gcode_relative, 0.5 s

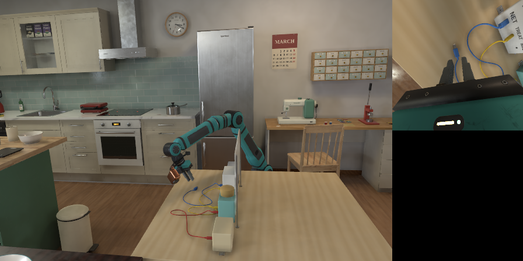R 813 -263 79, -30 34 -89, 11 94 33, 20. Base. Camera 2348 537 776, -88 -43 -22, -43 90 -4

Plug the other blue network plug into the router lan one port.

G91 G1 X-5.6 Y4.3 Z-14.5 A0.4 B-0.3 C0.6 S19.9
